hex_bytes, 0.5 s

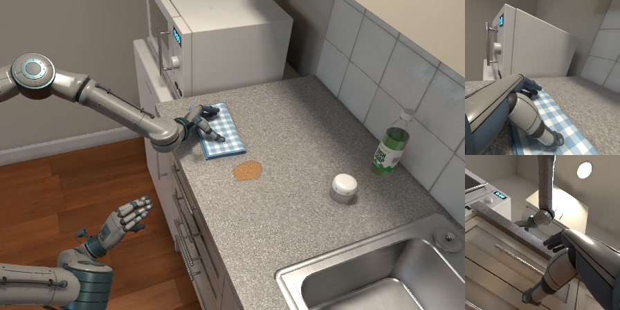R -191 917 676, 81 23 55, 19 -97 12, 93, tips 15 -10 122, 21 103 119, 4 105 122, -12 105 119, -28 102 98. L 12 769 914, 78 57 24, 17 18 -97, 93, tips 17 8 123, 21 -103 119, 4 -105 123, -12 -107 119, -27 -102 98. Camera 944, 5 70 71, 100 -7 0

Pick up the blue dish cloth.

7FF80080080080080000080080080080080080080080080080080080080080080092DCDD84B4D689EA3A0007E88158008008008008008008007FB80E808800800800
